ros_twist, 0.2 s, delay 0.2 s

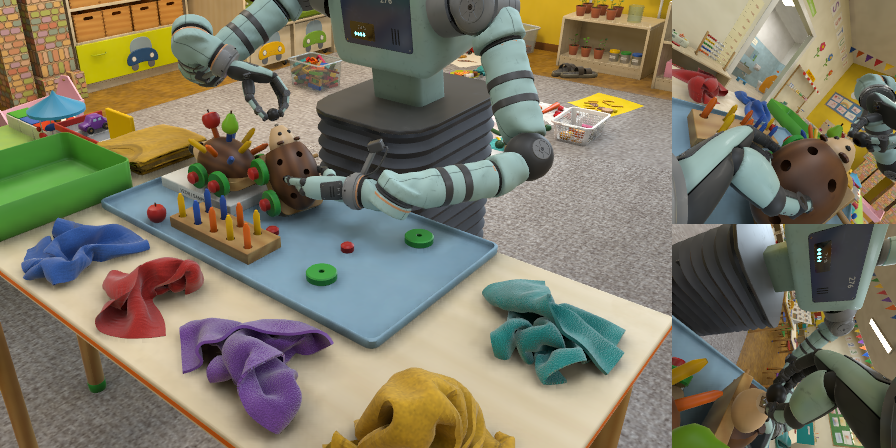R 430 -5 184, 13 57 -81, -87 46 18, 19, tips 13 24 104, 20 56 106, 5 55 105. L 454 95 92, -39 -91 -10, -92 39 6, 35, tips 13 -5 104, 13 -68 105, 5 -38 52. Base. Camera 1280 909 609, -66 -58 -47, -66 75 -1

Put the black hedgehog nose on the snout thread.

right_twist: {linear: {x: 0.002, y: 0.010, z: -0.019}, angular: {x: 0.00, y: 0.00, z: 0.00}}
right_gripper: {position: 0.004}
right_thumb: {thumb_x: 0.000, thumb_y: 0.000, thumb_z: 0.000}
right_index: {index_x: 0.000, index_y: 0.000, index_z: 0.000}
right_middle: {middle_x: 0.000, middle_y: 0.000, middle_z: 0.000}
left_twist: {linear: {x: 0.000, y: 0.000, z: 0.000}, angular: {x: 0.00, y: 0.00, z: 0.00}}
left_gripper: {position: 0.020}
left_thumb: {thumb_x: 0.000, thumb_y: 0.000, thumb_z: 0.000}
left_index: {index_x: 0.000, index_y: 0.000, index_z: 0.000}
left_middle: {middle_x: 0.000, middle_y: 0.000, middle_z: 0.000}
cmd_vel: {linear: {x: 0.000, y: 0.000}, angular: {z: 0.00}}
